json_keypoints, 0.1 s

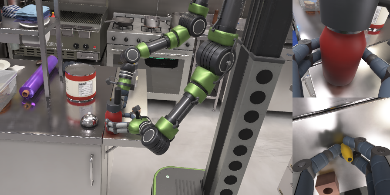R 443 38 16, 7 -14 -99, -7 -99 13, 0, tips 0 -7 143, 12 11 147, -12 4 144. L 450 220 57, 88 -45 -17, -46 -89 0, 57, tips 0 38 145, 12 -36 146, -12 -36 146. Base. Camera 330 1110 652, 0 -88 -48, -99 -5 9
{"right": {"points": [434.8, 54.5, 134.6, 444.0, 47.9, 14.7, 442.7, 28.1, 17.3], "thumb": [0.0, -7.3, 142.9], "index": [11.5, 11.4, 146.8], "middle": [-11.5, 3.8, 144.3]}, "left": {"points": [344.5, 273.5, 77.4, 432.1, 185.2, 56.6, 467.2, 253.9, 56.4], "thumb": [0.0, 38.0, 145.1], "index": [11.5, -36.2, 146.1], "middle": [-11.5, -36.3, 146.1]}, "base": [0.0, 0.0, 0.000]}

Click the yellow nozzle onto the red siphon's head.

{"right": {"points": [434.9, 54.5, 134.9, 444.0, 47.9, 15.1, 442.7, 28.1, 17.7], "thumb": [0.0, 0.6, 139.6], "index": [11.5, 3.4, 143.8], "middle": [-11.5, 1.8, 143.3]}, "left": {"points": [344.8, 273.8, 76.6, 435.9, 192.4, 55.6, 464.2, 247.7, 55.5], "thumb": [0.0, 11.6, 139.0], "index": [11.5, -14.9, 141.7], "middle": [-11.5, -14.8, 141.7]}, "base": [0.0, 0.1, 0.000]}
